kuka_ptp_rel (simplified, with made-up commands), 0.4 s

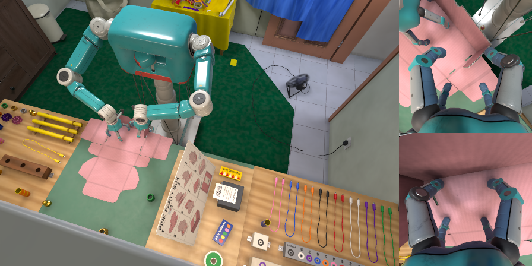R joints 55 36 -70 96 -118 83 -146, 417 -141 15, 1 0 -100, 82 58 1, 99, tips 0 -56 123, 57 0 123, 0 56 123, -57 0 123. L joints 81 33 -84 96 -87 65 -102, 406 26 123, -11 -24 -97, -99 -2 12, 91, tips 0 52 123, 52 0 123, 0 -52 123, -52 0 123. Torso joints 472. Base. Camera 933 481 1253, -45 -11 -88, -25 97 1

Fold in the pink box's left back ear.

R: GRIP(98.7)
L: PTP_REL {A1 -4.95, A2 3.13, A3 2.97, A4 -2.06, A5 1.51, A6 -6.81, A7 13.33}
L: GRIP(92.0)
L: SET_ring({ring_x -1.0, ring_y 0.0, ring_z 0.0})
